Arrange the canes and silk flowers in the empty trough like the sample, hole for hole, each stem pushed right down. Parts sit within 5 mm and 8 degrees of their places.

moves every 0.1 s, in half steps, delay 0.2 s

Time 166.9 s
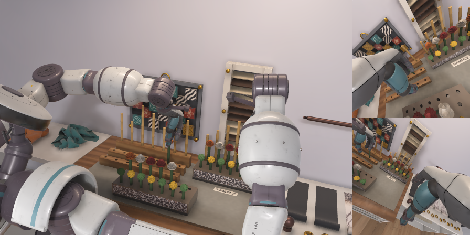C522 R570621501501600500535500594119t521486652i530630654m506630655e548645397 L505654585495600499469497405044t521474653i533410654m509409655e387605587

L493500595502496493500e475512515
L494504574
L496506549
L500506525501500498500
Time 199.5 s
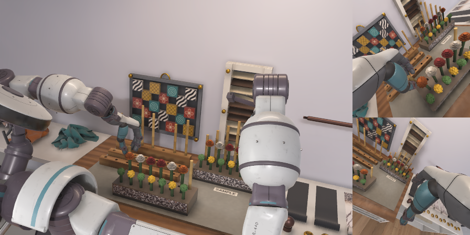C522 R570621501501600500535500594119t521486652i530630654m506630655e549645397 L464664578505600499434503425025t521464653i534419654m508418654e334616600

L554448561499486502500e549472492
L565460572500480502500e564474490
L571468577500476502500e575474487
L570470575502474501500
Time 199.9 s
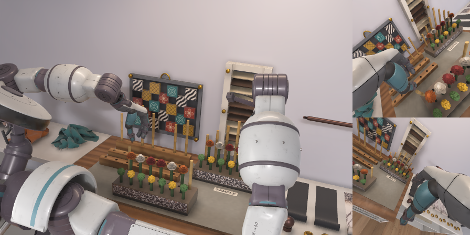C522 R570621501501600500535500594119t521486652i530630654m506630655e548645397 L472653587504600499440501420026t521465653i534419654m509419655e340609598

L570468575502472501500
L569472578502472501500
L571474579502472501500e589482476
L571476579502472501500e592482471
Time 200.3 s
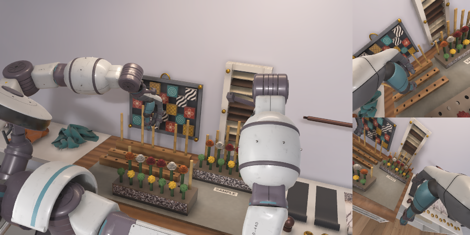C522 R570621501501600500535500594119t521486652i530630654m506630655e548645397 L486646603502600499455500410026t521465653i534419654m509419655e356605596

L571476577504474501500e595488468
L568480576504476501500e595498466
L563484569504482501500e588500466
L551488557504486501500
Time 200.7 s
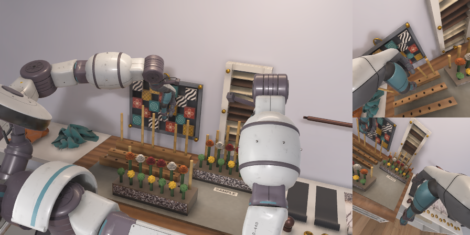C522 R570621501501600500535500594119t521486652i530630654m506630655e548645397 L500642619501600499473499404026t521465653i534419654m509419655e375603590

L537494540
L520500524
L507502513
hold
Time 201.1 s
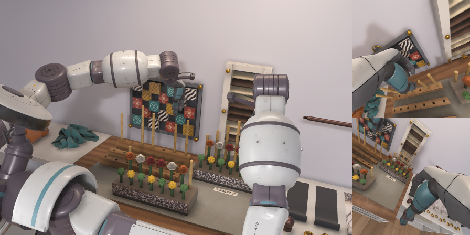C522 R570621501501600500535500594119t521486652i530630654m506630655e548645397 L510640629499600500481499402026t521465653i534419654m509419655e391603584

hold
hold
L502516500
L502536501500500498500
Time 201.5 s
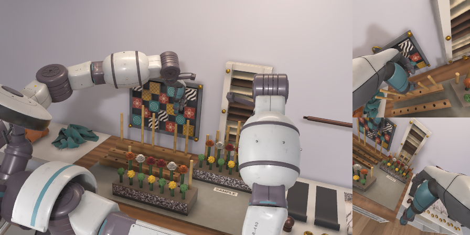C522 R570621501501600500535500594119t521486652i530630654m506630655e548645397 L510640630500600501481501402026t521465653i534419654m509419655e392604584

L500562502
L499576502e490530517
L500578500e491530515
L500568500e495526512
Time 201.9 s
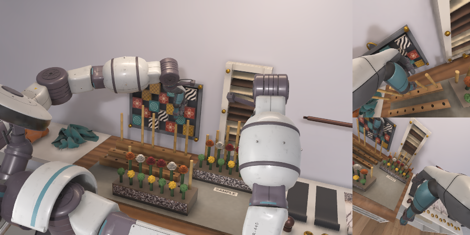C522 R570621501500600500535500594119t521486652i530630654m506630655e548645397 L510648630501600501481501402026t521465653i534419654m509419655e391607586

L500550500
L500532500
L500514500
hold
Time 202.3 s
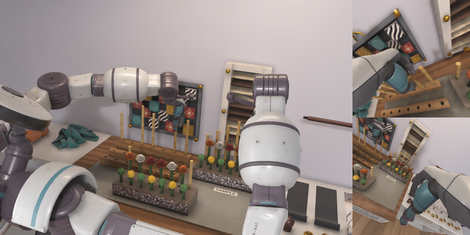C522 R570621501500600500535500594119t521486652i530630654m506630655e549645397 L511661630501600501481501402026t521465653i534419654m509419655e390613588

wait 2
Lt500499501i499502500m499502500
Lt500495500i498504499m499504499
Lt501494499i498504499m499504498
Lt501493499i498504499m499504498
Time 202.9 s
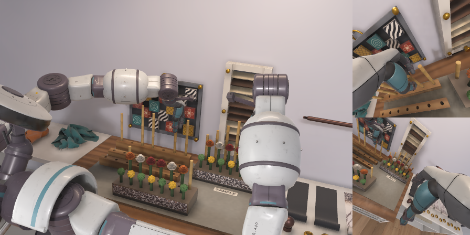C522 R570621501501600500535500594119t521486652i530630654m506630655e549645397 L510662630501600501481501402025t521465653i534419654m509419655e390614589

Lt501493499i499504499m499504498
Lt501494499i499504499m499504498
Lt501494499i499505499m499504498
Lt501494499i499504499m499504498
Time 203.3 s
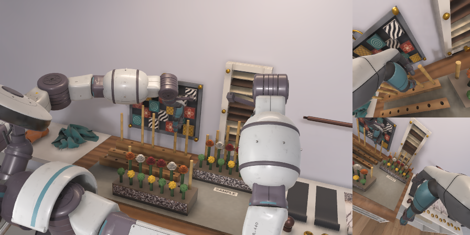C522 R570621501501600500535500594119t521486652i530630654m506630655e549645397 L510662630501600500481501402012t522458653i531424653m507424652e390614588

Lt501494499i500504499m500504498
Lt501494499i500504499m500504498
Lt500493498i500504498m500504498
Li500504498
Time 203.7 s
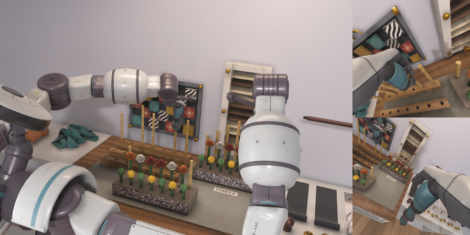C522 R570621501501600500535500594119t521486652i530630654m506630655e549645397 L510662630501600500481501402002t523451652i530429652m506429650e390614588

hold
L500498500t500495498
L500484500i499502500
L500464500m500502499
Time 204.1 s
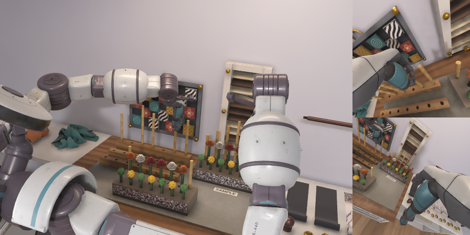C522 R570621501501600500535500594119t521486652i530630654m506630655e549645397 L510662630501600500481501402000t523450651i531431651m506430649e390614588

L500440500
L500424500e504464484
L500414500e510460481
L497412495e503456481
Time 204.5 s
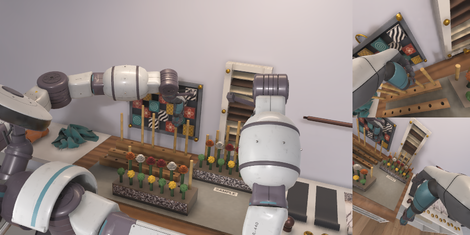C522 R570621501501600500535500594119t521486652i530630654m506630655e549645397 L511656630501600500481501402000t523449651i530431652m505430649e390611587

L477426475500498500500e484458492
L457442451500496500500e455458503
L439470431498494500500e439468513
L433492420496492501500e436476516
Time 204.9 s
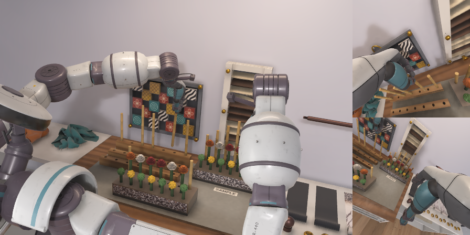C522 R570621501500600500535500594119t521486652i530630654m506630655e548645397 L509639628501600500481501402000t523449651i530431652m505430649e390603584

L434510416496490501500e436484516
L437518415496488501500e446488514
L439524412496488501500e453492512
L441522412496490501500e457496511
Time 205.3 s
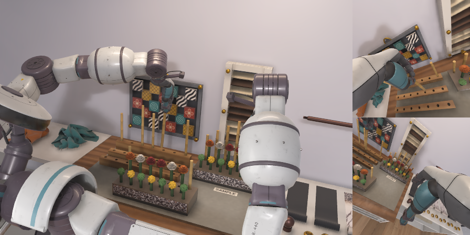C522 R570621501500600500535500594119t521486652i530630654m506630655e548645397 L496635613502600500486500401000t523449651i530431652m505430649e377597587

L442522409496490501500e467494506
L446522408496490501500e474490502
L454518415496492501500
L463516425
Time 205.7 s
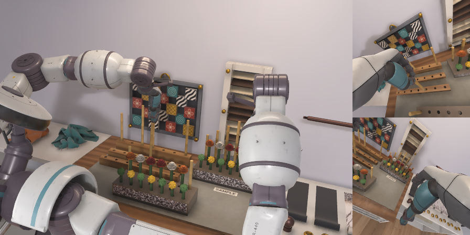C522 R570621501500600500535500594119t521486652i530630654m506630655e548645397 L484640595503600499494499400000t523449651i530431652m505430649e368596589

L474512445497498503500
L485508463497498503500
L493504481
hold
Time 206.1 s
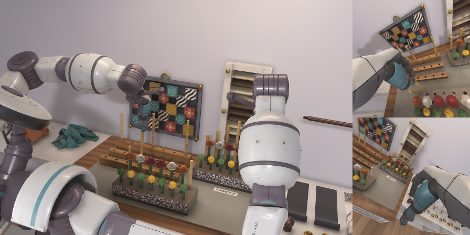C522 R570621501500600500535500594119t521486652i530630654m506630655e548645397 L477643580503600498497498400000t523449651i530431652m505430649e365595590

hold
hold
hold
L504512499
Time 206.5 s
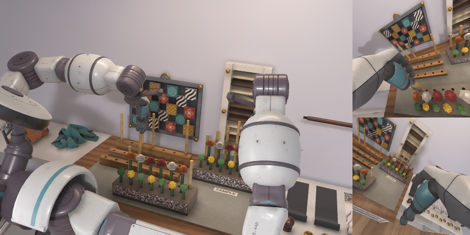C522 R570621501500600500535500594119t521486652i530630654m506630655e548645397 L476643577503600497498497400000t523449651i530431652m505430649e365595590

L506524499e506506500
L506526499
L502520500
L500518500
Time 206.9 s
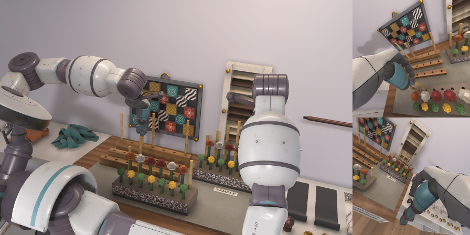C522 R570621501501600500535500594119t521486652i530630654m506630655e548645397 L476646577502600497498497400000t523449651i530431652m505430649e366595590

L498522499
L496528493503500497500
L495534487507500496500
L492538484509500496500
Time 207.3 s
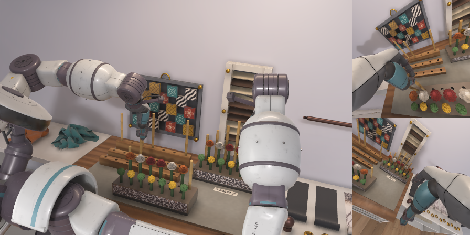C522 R570621501501600500535500594119t521486652i530630654m506630655e549645397 L476650577503600497498497400000t523449651i530431652m505430649e366597590

L492536484509500496500e500504502
L495530489e502504501
L497520497e502500500
L500510500e500504502
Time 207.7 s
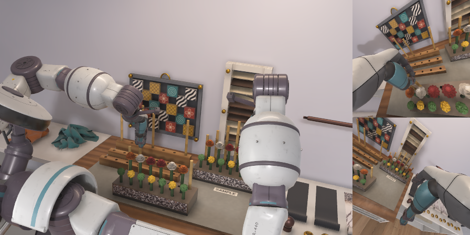C522 R570621501500600500535500594119t521486652i530630654m506630655e549645397 L475658574506600503498504400000t523449651i530431652m505430649e366599591

hold
hold
hold
Lt500502499i499498500m500498500
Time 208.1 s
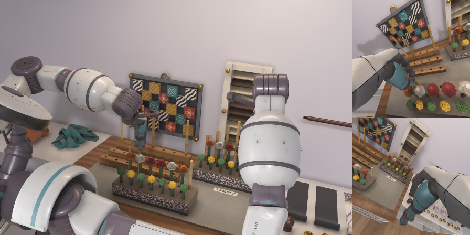C522 R570621501501600500535500594119t521486652i530630654m506630655e548645397 L475659574506600504498504400000t523449651i530431652m505430649e366600592

hold
Lt501502499m501498500
Lt500504500i500498500m501498500
Lt500506501i500498500m501498500
Lm500498500
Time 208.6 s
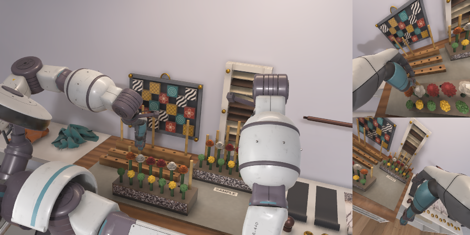C522 R570621501501600500535500594119t521486652i530630654m506630655e548645397 L475659574506600503498504400003t524452650i529429652m506428649e366600592

Lt499502501i500498500m500498500
Lt499501501i500498500m499496502
Lt498501501i500496501m500496502
Lt499502501i500495501m500496502
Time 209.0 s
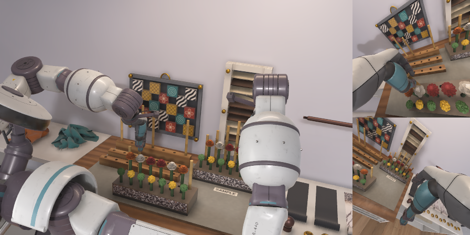C522 R570621501501600500535500594119t521486652i530630654m506630655e548645397 L475660574506600503498504400010t523457651i530426652m506425649e366600592

Lt499503501i500495501m500496502
Lt499503501i500495501m500496502
hold
L500496500t500506500i504499501m503499502
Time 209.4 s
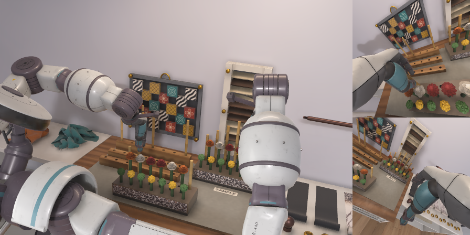C522 R570621501501600500535500594119t521486652i530630654m506630655e548645397 L475659574506600503498504400018t522459653i530421653m506420652e366600592

L500480500t500505500
L499460504
L491438523
L483430548500502500500e458476498
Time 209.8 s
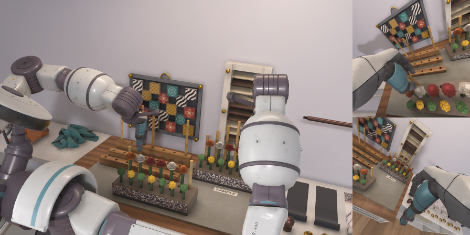C522 R570621501501600500535500594119t521486652i530630654m506630655e548645397 L475657574506600503498504400025t521465653i533419654m509418654e366599591

L473442575500504502500e443484504
L466458595500506502500e435498510
L462474604499506502500e432512515
L463480606498508500500e433512513
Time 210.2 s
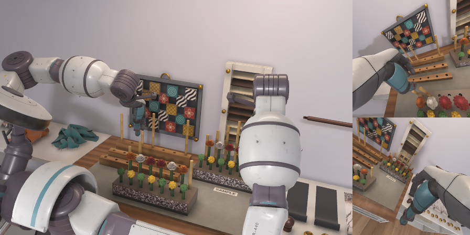C522 R570621501500600500535500594119t521486652i530630654m506630655e548645397 L471645585505600504496504400026t521465653i534419654m509418654e359595591

L463484606499508502500
L460484605500508502500
L460490605500508502500
L461492607500508502500e452518508
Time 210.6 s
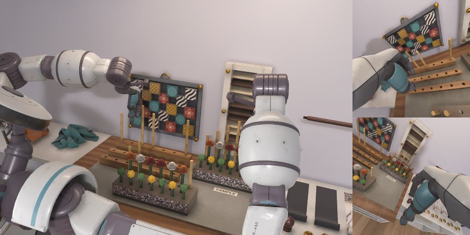C522 R570621501501600500535500594119t521486652i530630654m506630655e548645397 L463640607503600502491502400026t521465653i534419654m509418654e346597594

L463496608500506502500e460516506
L463496606500506502500e464516505
L463498606500506502500e468520506
L462498604500506500500e473522507
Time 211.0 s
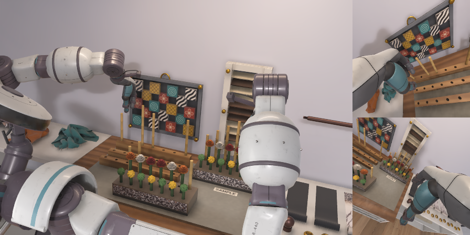C522 R570621501501600500535500594119t521486652i530630654m506630655e548645397 L455639628501600501485501401026t521465653i534419654m509418654e336601595

L464502596500506500500e477520506
L471506581e487516505
L480506559
L488506536
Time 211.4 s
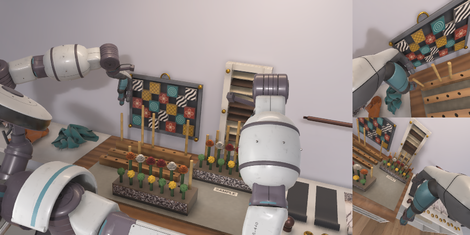C522 R570621501501600500535500594119t521486652i530630654m506630655e548645397 L447639649500600500481500402026t521465653i534419654m509418654e331606597

L494504516
hold
hold
hold
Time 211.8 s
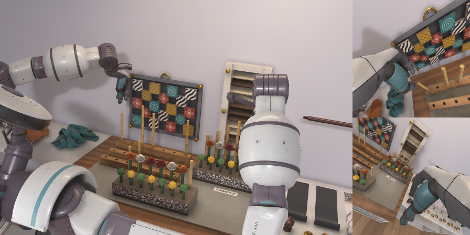C522 R570621501501600500535500594119t521486652i530630654m506630655e548645397 L445640656500600500481500402026t521465653i534419654m509418654e330608597

L502504500
L502516500500502500500
L500534500
L498560500e491522506
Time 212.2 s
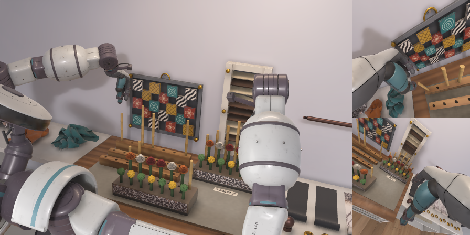C522 R570621501501600500535500594119t521486652i530630654m506630655e548645397 L445640656501600500481501402026t521465653i534419654m509418654e330608597

L500576500
L500578500
L500566500
L498550500
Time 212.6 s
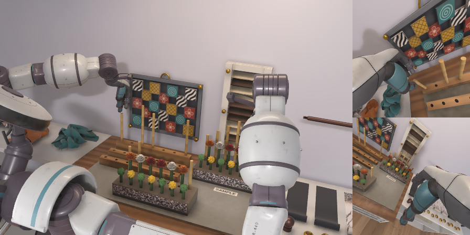C522 R570621501501600500535500594119t521486652i530630654m506630655e548645397 L445653656500600500480501402026t521465653i534419654m509418654e328612598

L500532500
L500516500
Le502496500
hold
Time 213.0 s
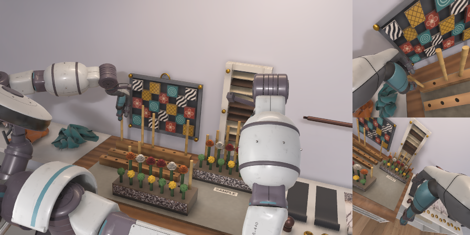C522 R570621501501600500535500594119t521486652i530630654m506630655e549645397 L445662656500600501480501402026t521465653i534419654m509418654e327618600

hold
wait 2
Lt500497500i498504499m499504499
Lt500495500
Lt500495500i498504499m499504499
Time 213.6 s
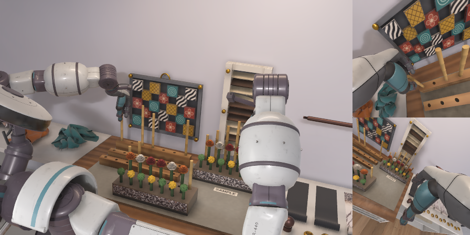C522 R570621501501600500535500594119t521486652i530630654m506630655e549645397 L445662656500600500480500402026t521465653i534419654m509418654e327618600

Lt501494499i499504498m499504498
Lt501493499i499504499m499504498
Lt501493499i499504499m499504498
Lt501494499i500504498m499504498
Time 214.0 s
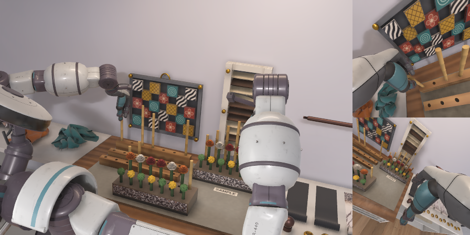C522 R570621501501600500535500594119t521486652i530630654m506630655e549645397 L445662656500600500480501402016t521460653i531424653m508423653e327618600

Lt501494499i500504499m499504498
Lt501494499i500504499m499504498
Lt501494498i500504498m500504498
Lt500494498i499504498m500504498
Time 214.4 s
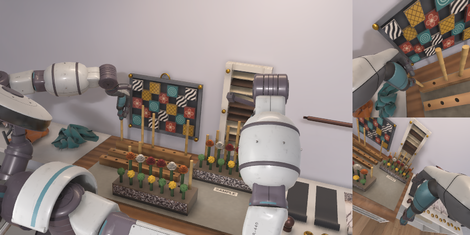C522 R570621501501600500535500594119t521486652i530630654m506630655e549645397 L445662656500600500480501402003t523452652i531429651m506428650e327618600

Lm500504498
hold
L500496500
L500480500i500502500
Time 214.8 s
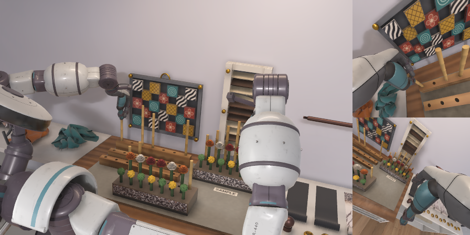C522 R570621501501600500535500594119t521486652i530630654m506630655e549645397 L445662656500600500480500402000t523450651i530431650m506430649e327618600

L500458500
L502432500e508466492
L502416500e514458490
L500406500500500502500e514456488
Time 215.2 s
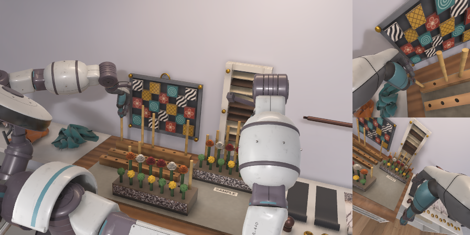C522 R570621501501600500535500594119t521486652i530630654m506630655e549645397 L445658656501600500480501402000t523450651i530431650m505430649e328616599

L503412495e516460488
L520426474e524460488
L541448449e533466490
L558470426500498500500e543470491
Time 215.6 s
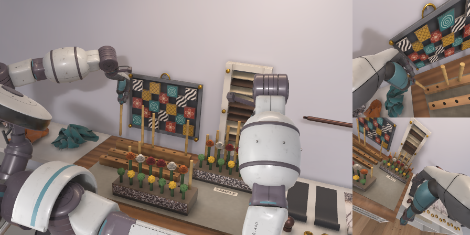C522 R570621501501600500535500594119t521486652i530630654m506630655e548645397 L445640655500600500480500402000t523450651i530431650m505430649e330608597

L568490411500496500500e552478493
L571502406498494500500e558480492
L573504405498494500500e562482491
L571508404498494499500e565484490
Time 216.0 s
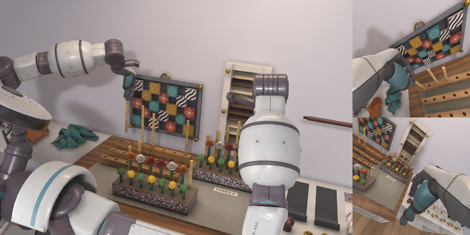C522 R570621501501600500535500594119t521486652i530630654m506630655e548645397 L456633642500600500481500402000t523450651i530431650m505430649e338602595

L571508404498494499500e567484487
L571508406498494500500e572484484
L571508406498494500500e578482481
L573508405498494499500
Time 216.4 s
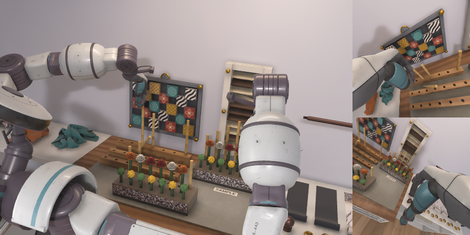C522 R570621501501600500535500594119t521486652i530630654m506630655e549645397 L470634622501600499486499401000t523448651i530432650m506433648e351598593

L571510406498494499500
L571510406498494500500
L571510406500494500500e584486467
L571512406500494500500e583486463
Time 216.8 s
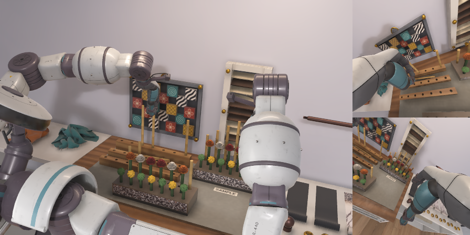C522 R570621501501600500535500594119t521486652i530630654m506630655e548645397 L485636603501600498490498400000t523448651i530432650m506433648e367596589

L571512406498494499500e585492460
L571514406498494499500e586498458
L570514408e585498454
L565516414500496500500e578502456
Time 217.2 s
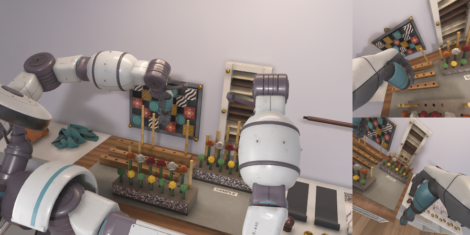C522 R570621501501600500535500594119t521486652i530630654m506630655e548645397 L500639584502600498495498400000t523448651i530432650m506433648e385593582

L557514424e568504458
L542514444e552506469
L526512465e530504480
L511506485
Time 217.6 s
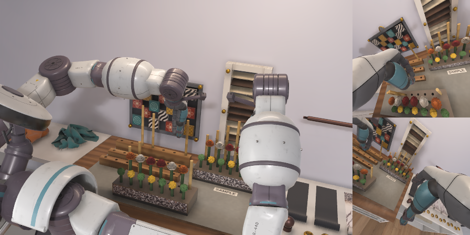C522 R570621501501600500535500594119t521486652i530630654m506630655e548645397 L513642566502600497498497400000t523448651i530432650m506433648e401594573

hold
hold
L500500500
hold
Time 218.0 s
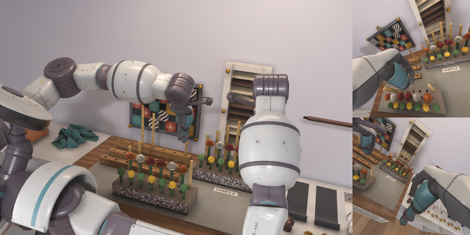C522 R570621501501600500535500594119t521486652i530630654m506630655e548645397 L517643561502600497498497400000t523448651i530432650m506433648e405594570

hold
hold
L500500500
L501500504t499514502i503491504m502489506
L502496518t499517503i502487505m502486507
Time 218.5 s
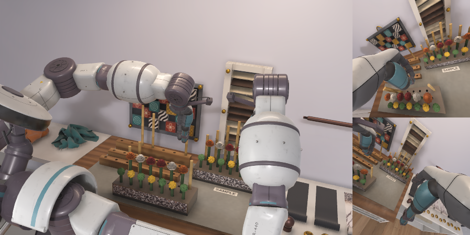C522 R570621501501600500535500594119t521486652i530630654m506630655e549645397 L517643561502600497498497400000t523448651i530432650m506433648e405594570

L504492540i503489503m503488505
L508484572500502500500
L510480598e486504512
L511478611502504500500e488500509
